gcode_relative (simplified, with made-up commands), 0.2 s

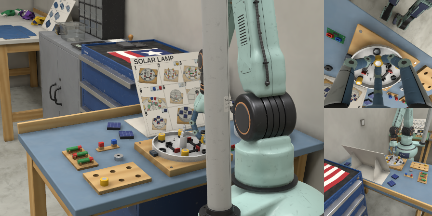R 266 -106 88, 0 1 -100, 11 99 1, 18, tips 0 -16 146, 15 9 146, -15 9 146. Base. Camera -664 842 655, 73 -60 -34, -62 -78 4

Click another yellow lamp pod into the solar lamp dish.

G91 G1 X-1.6 Y-4.4 Z-7.5 A0.0 B0.0 C0.0 S3.8
